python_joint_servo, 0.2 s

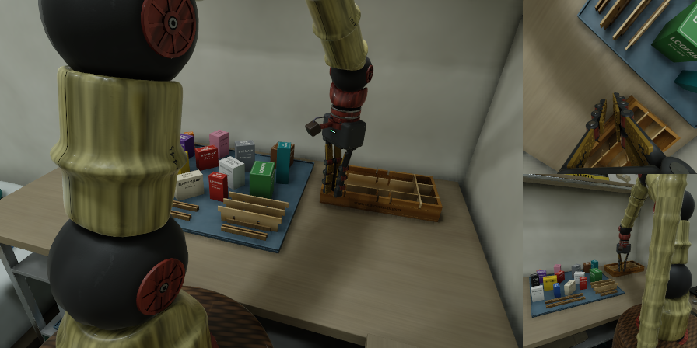R joints 30 12 31 91 0 45 28, 514 -282 86, 0 0 -100, 85 52 0, 13. Torso joints 142. Base. Camera -209 -159 515, 87 7 -49, 9 -100 1
arm.servo_j([0.528, 0.213, 0.545, 1.589, -0.002, 0.790, 0.495])
arm.gripper.move(0.013)
torso.move(0.142)
base.move(0.000, 0.000, 0.000)

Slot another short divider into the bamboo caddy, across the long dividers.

arm.servo_j([0.443, 0.099, 0.583, 1.719, 0.010, 0.738, 0.814])
